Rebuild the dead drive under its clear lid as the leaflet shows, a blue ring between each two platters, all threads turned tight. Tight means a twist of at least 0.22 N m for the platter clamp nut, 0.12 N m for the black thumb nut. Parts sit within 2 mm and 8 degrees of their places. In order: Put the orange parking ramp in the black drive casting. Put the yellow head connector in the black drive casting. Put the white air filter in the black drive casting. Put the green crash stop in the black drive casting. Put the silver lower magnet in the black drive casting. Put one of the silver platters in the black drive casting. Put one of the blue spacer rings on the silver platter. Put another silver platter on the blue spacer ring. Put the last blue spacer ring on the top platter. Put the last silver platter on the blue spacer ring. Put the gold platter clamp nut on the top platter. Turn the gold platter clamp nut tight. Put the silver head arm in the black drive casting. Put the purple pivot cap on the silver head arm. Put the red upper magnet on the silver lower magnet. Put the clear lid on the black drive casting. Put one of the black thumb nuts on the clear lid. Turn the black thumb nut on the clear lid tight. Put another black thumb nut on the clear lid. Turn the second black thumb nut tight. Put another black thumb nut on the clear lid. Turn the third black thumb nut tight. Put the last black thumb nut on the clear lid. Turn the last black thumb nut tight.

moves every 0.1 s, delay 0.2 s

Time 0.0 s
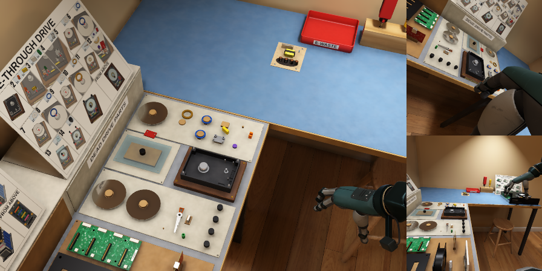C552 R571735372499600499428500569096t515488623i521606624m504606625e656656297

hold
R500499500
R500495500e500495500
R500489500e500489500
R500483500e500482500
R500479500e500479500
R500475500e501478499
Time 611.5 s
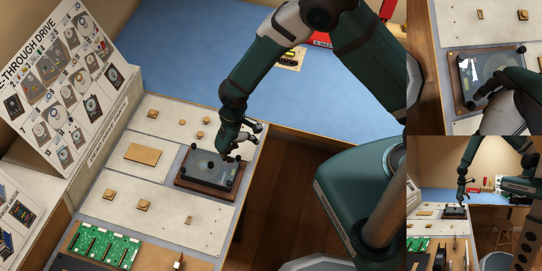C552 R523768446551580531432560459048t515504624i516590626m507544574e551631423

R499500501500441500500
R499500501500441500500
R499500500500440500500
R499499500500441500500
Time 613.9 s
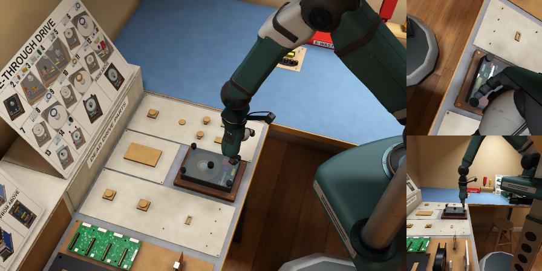C552 R525768447548580537438560450050t515504624i515593625m507544574e551631424

R503500495500560500500
R501501494500560500500i499491501
R501500494500561500500
R500500494500561500500i500491501
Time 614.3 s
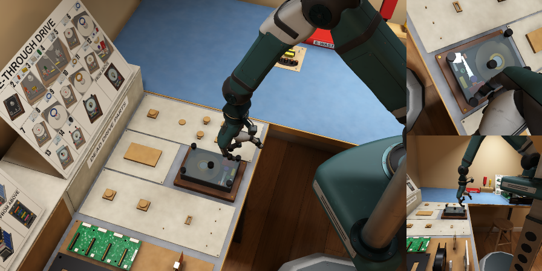C552 R525768443560580490421560514049t515504624i515592625m507544574e553631426

R499500494500561500500i500491500
R498500495500560500500
R497500496500560500500i500491500
R497500497500561500500
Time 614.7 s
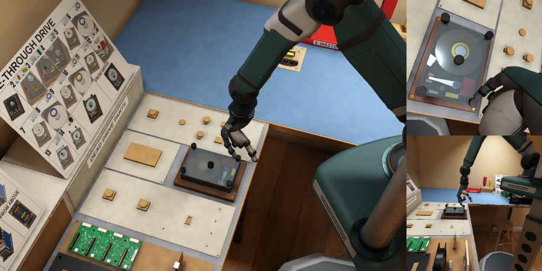C552 R523768440531580449458560568049t515504624i515591625m507544574e555629427

R497500497499561499500
R496500498499561499500i500491501
R496500499500560499500
R496500501500560500500i499490501
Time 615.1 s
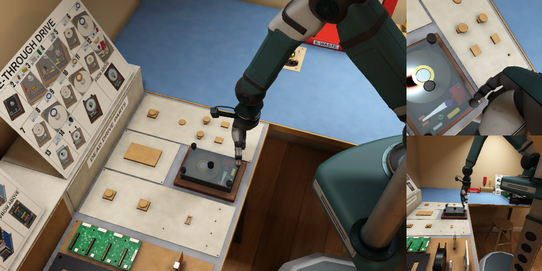C552 R519768440482580443523560576049t515504624i515592625m507544574e555628426

R496500501500560500500
R497500502500560500500i499489500
R497500503500560499500i499488500
R497500504500561500500i500488500
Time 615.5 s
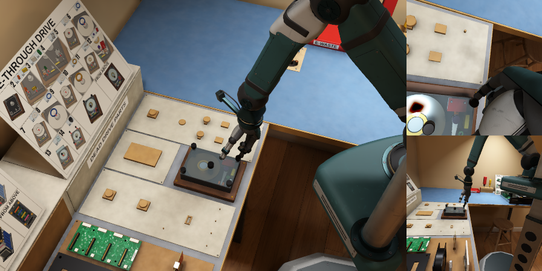C552 R516768442445580475572560534049t515504624i515592625m507544574e555627424

R498500505500557500500
R502500502500537500500
R505499499500516500500
R504499498
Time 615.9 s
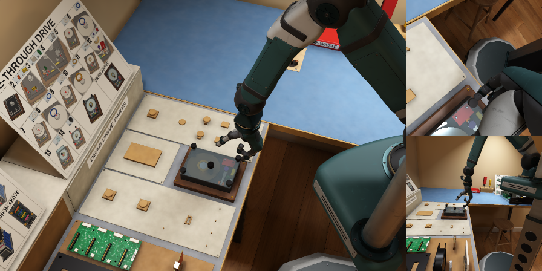C552 R517768445443580517577560477048t515504624i515589625m507544574e553628422

hold
Ri500497501
Ri500499501
R500499500t500501499i500502500
R500492500500499501500t501508493i500505499
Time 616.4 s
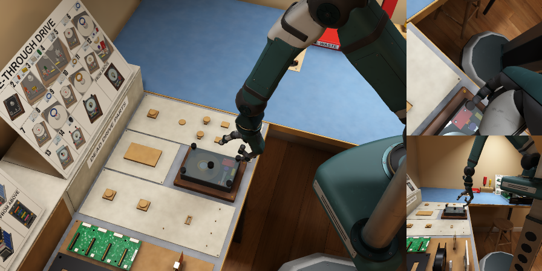C552 R518768445443580519576560474045t515504624i515584626m507544574e554627422

R500487501501496501500t501512484
R501490501501485502500t500510484
R502497503503473503500t500508489
R503502504504464504500t501510495i501501500
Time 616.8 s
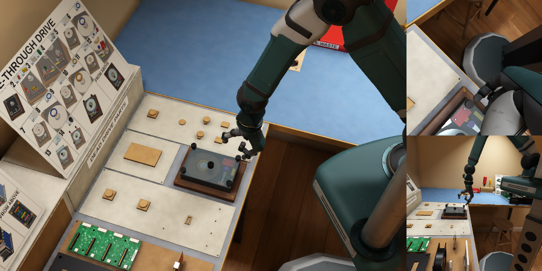C552 R518764445440579515577561482036t516516611i514589625m507544574e556624421

R503503504506461504500t501507498
R502503503507461504500t501505499
R501503503508461503500t500500499
R501503503509460503500t500499500
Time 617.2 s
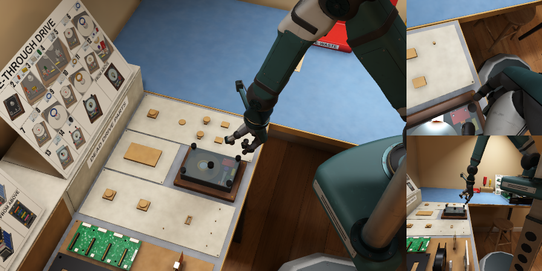C552 R518765445436575487571565527028t517524606i515590625m507544574e558624424

R501503503510459502500
R500502503510460501500
R499502503511459500500
R499502502512459500500
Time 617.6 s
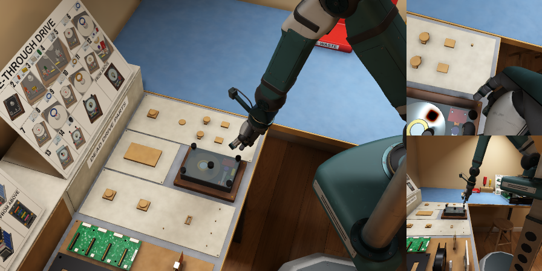C552 R519766446449577463541560568029t517523606i515590625m507544574e559625427

R499502501513458499500i500491500m500500499
R499501500514458499500t500499500i500498497m499500500
R498501500515458498500t499500500i501490483
R498502499516457497500m500500501
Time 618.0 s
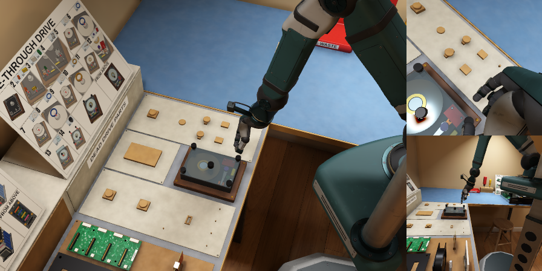C552 R519767446475586455494545589026t517523606i516584624m506544574e559626428

R498502498516457496500i501493487
R498502497517457496500i500491496
R499502496518457496500t501500500i501490499
R499502496519457496500t500495500i500495500
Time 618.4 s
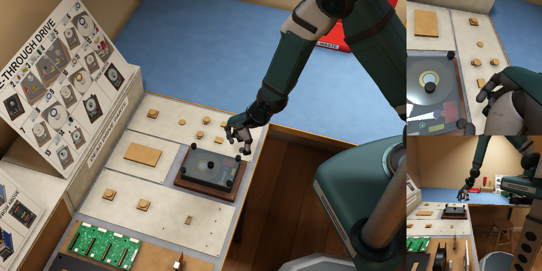C552 R520768446504595470443527578021t516523606i517574608m506544574e558627427

R500503495520458495500t500497500
R501503495520458495500t500507498i501492497m500500498
R501503495521458494500t500503500i500498500m500500499
R501503495521461494500t501504500m500500501
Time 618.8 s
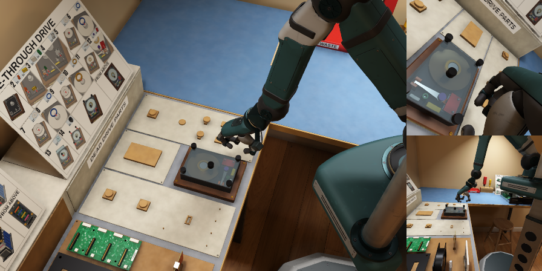C552 R521770446519598505408516537019t516522606i517567607m506544574e556627425

R502505496519466495500i500501501m500500501
R501511497513477497500t501507498i501492497m500500498
R501517498507487498500t500502500i500500501m499500500
R500519500503495499500t500504499i500497499m500500499
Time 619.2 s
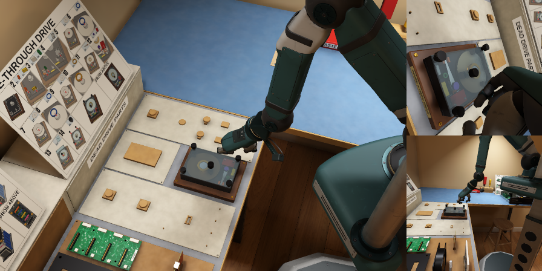C552 R521772446515591538402518496012t517527606i518564607m506543574e552630424

R500516500t500498501i499505501m500500501
R500509500m500500501
Rt500498501
Ri500501501
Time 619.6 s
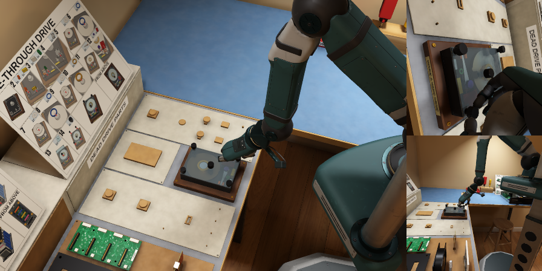C552 R521778446514590541402519492012t517528606i517566607m506543574e548636426

hold
Rt500505500i500496500
Ri500495500
hold
Ri500495500
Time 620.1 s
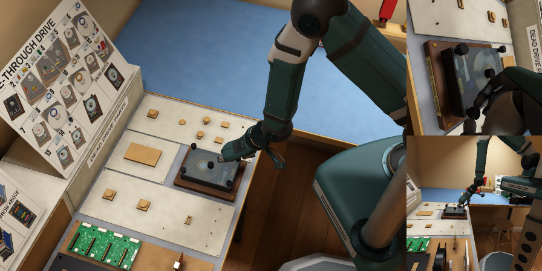C552 R521778446514590541402519492008t517531606i518564608m506543574e548636426

Rt500497500i501495500
Ri500497500
Rt501505497i501494496m500500499
Rt502514494i503488492m500500497
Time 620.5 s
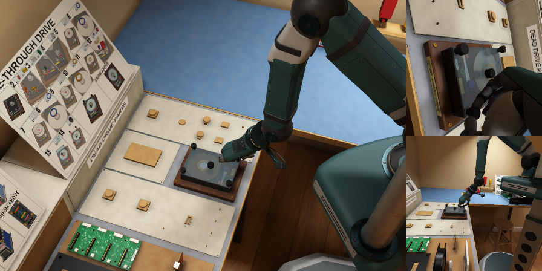C552 R521778446514590541402519492007t517530606i518560608m506543574e548636426

Rt502520490i504483488m500500497
Ri503484490m500500497
R501500499499502500500t502518491i502482490m500500497
R500499500492512500500t502514493i503485492m500500497
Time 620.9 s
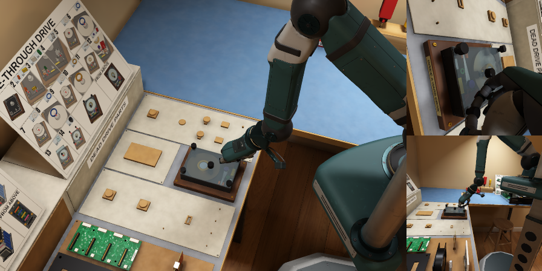C552 R521778446514590541402519492002t518534605i519559606m506543571e548636426

R500500501485524500500t501510496i502489495m500500497
R501500502482531501500t502512493i503487493m500500497
R501500502483532503500t503515492i503486492m500500497
R501500501484533505500t503516491i503485491m500500497
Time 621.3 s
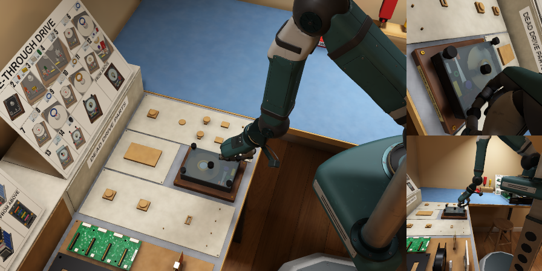C552 R521779445522596520403519516002t516533606i518558607m506543567e550635427

R502500501486533506500i503484491
R502500501487532507500t504518489i504483489m500501498
R502500501488531508500
R502500500489531509500i503483490m500501499
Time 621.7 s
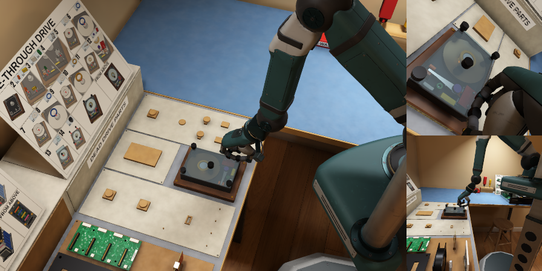C552 R521779444516598490418518554002t516534606i519558607m506544564e551635429

R502500500489530510500
R502500500491527510500
R502501500492524510500
R502501500494521510500
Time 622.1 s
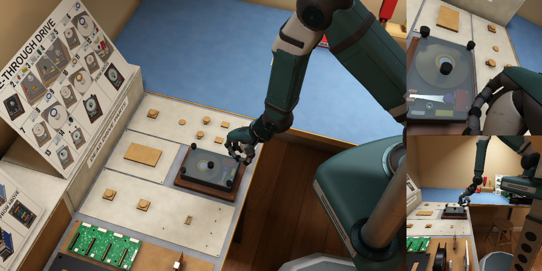C552 R521779444494596473443519580002t516534606i518558607m506545563e551636431

R502501499495518510500
R501501499496514509500
R501500499497511507500
R501500500498506504500
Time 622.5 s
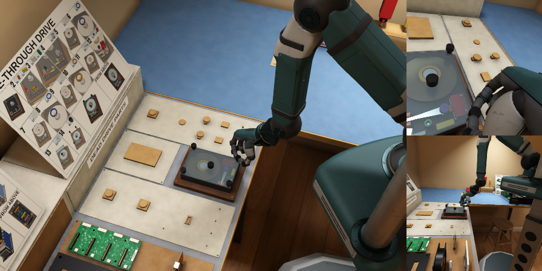C552 R520779443473592470463519591002t515534606i519558607m506545563e550638432

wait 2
Rt503510495i502491496
Rt499500500i500499500
Rt500498500i499502500
Rt500496500i499504500
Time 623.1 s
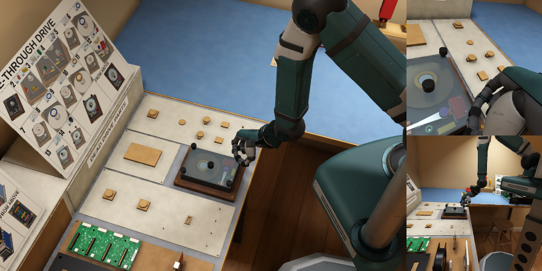C552 R520779443469590471467519593002t515534606i519558607m506545563e550639433

R500501499t501493500i499507499m500499503
Rt502493500i499507499m500500506
Rt502497500i499504500m500499507
Rm500500506
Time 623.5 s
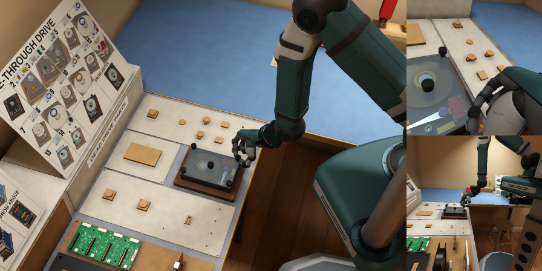C552 R520779443469590470467519593011t515528606i518564607m506544565e550639433

R500499501502493496500m500500505
R499499501507481489500
R499499500509471485500t500501500m500500502
R499499500510467483500
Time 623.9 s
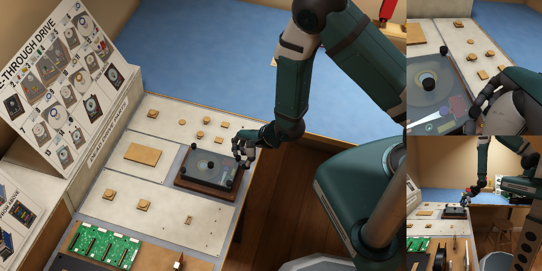C552 R520779443474592471462518591014t517526606i517567607m506544572e550638432

R498499500511466485500m500500501
R498499500512466488500
R499499500513466490500
R499499499513465491500
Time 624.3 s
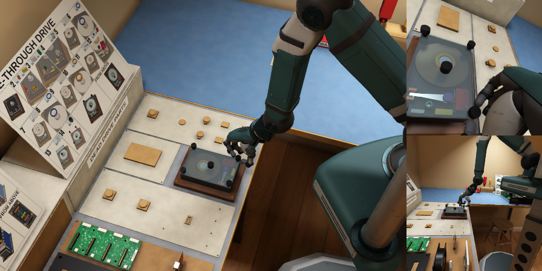C552 R521779444507598481428518567013t517527606i517567607m506544574e551635430

R499500499515465492500
R499500499517465495500
R499500498519465497500
R500500498520465497500
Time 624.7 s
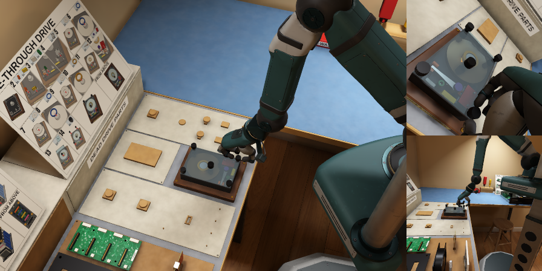C552 R521779445521597509406518529013t517527606i517567607m506544574e550635428

R500500499516473498500
R500500500508487499500
hold
R501500500500500500500
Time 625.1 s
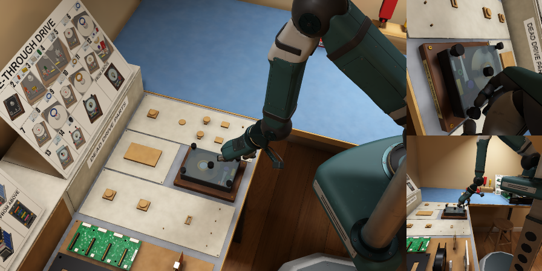C552 R521778446514590540402519492013t517527606i517567607m506544574e548636426

Ri500499501
hold
Rt501505500i501495500
R500501500i501495500
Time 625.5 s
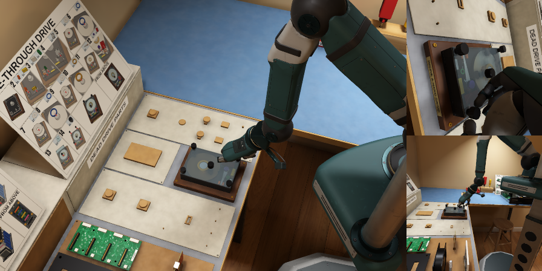C552 R521778446514590541402519492013t517527606i517567608m506544574e548636426

Ri501495500
Rt500502500i500495500
Rt500497500i500495500
Rt500498500i500499500
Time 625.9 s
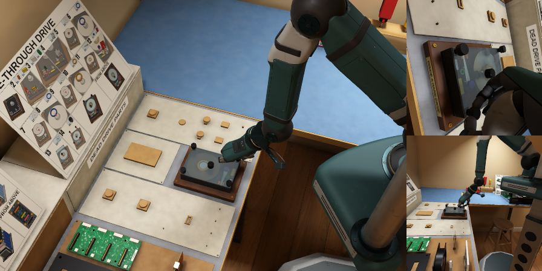C552 R521778446514590541402519492005t518532607i518560608m506544574e548636426

Rt500506496i501494496m500500499
Rt502515493i503487492m500500497
Rt502519490i504483488
Ri503483489m500500497
R501500500496506500500t502519490i502482489m500500497
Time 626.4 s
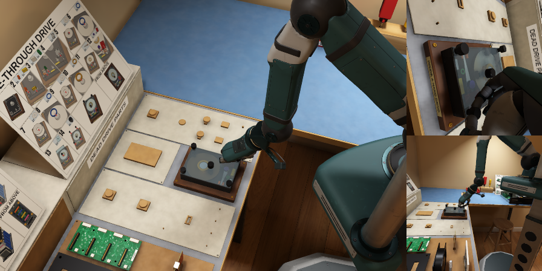C552 R521778446514590541402519492003t518533605i520558607m506544572e548636426

R501499501488518500500t502518490i503482490m500500497
R501499501487520500500m500500497
R501499501492512500500t503515492i503485492m500500497
Rt503511494i502489495m500500497
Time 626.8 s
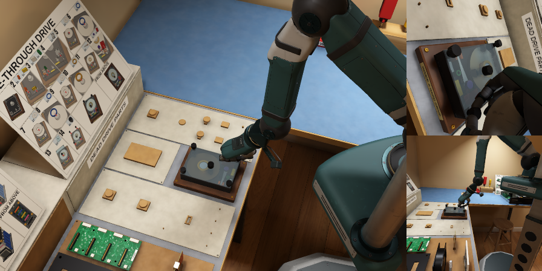C552 R521779445520594526402518508002t517534606i519558607m506544568e549635427

Rt502508496i501492497m500500497
R501500501t502510494i501490495m500500497
Rt502508495i500491496
R500500501499501500500t503511493i502488494m500501498
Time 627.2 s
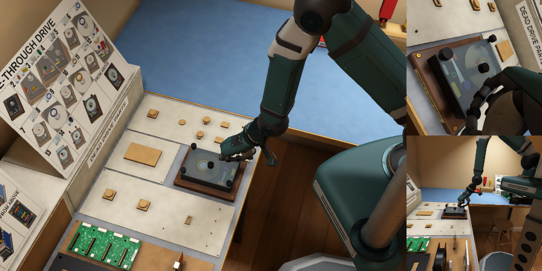C552 R521778445521595524402519511003t517533607i519558607m506544564e549635427

R501500501496506500500t503513492i503487493
R501500501494511501500t503515491i503485492
R501500501493513501500t503517490i504484491
R501500502493513501500t503519489i504482490
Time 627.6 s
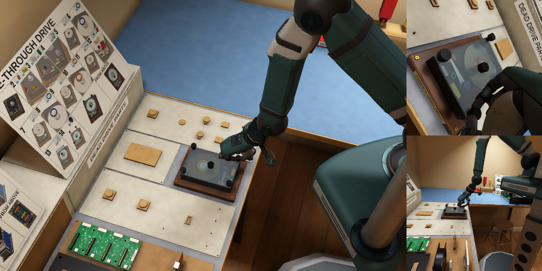C552 R521779445522596518403519517003t518534606i518558607m506545562e550635427

R501500502494513502500
R501500501495512502500i504483490
R502500501495512502500t503519488
R502500501495512502500
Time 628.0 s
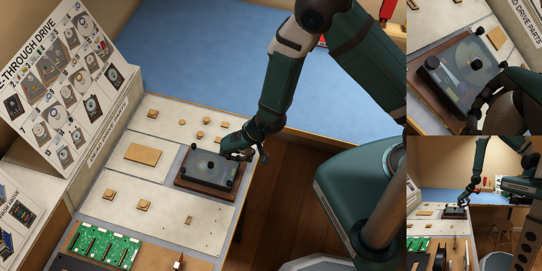C552 R521779444522597506407519532003t517534606i519557607m506545562e550635428

R502500501495512502500
R502500501495512502500
R502500501495513502500
R502500501495513503500
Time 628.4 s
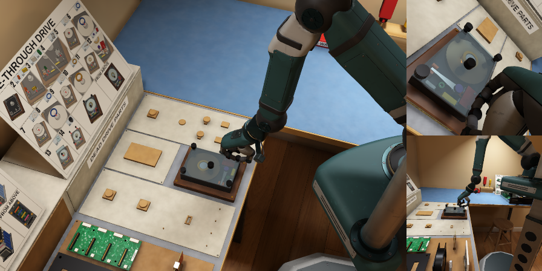C552 R521779444519598496413519545002t517534606i519558607m506545562e551635429

R502500501495512503500
R502500501495512503500
R502500501495512503500
R502500500495512503500
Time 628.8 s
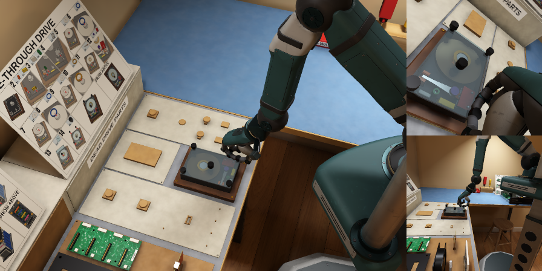C552 R521779444514598487421519558003t517534607i519558607m506545562e551635429

R502500500496512503500
R502500500496512504500
R502500500496512504500
R502500500496512504500
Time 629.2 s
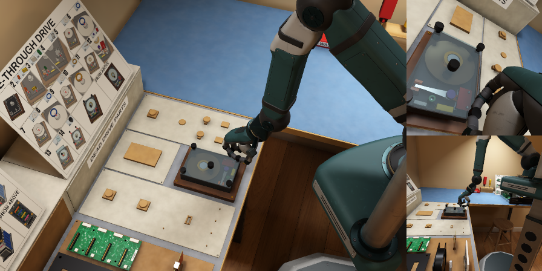C552 R521779444506598480430519569002t515534606i519558607m506545562e551635430

R502500500496512504500
R502500500496512504500
R502500500496512505500
R502500500496512505500t507519487i504484491
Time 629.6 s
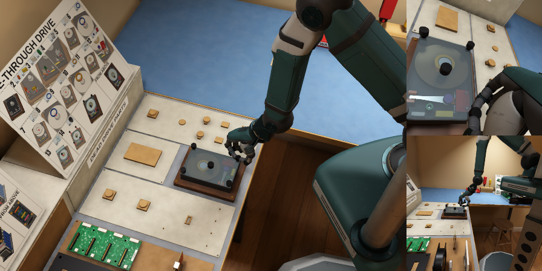C552 R521779444497597474440519578002t515534606i519558607m506545562e551636431

R502500500496512505500
R502501500496512506500
R502501500496512506500
R502501500496512507500
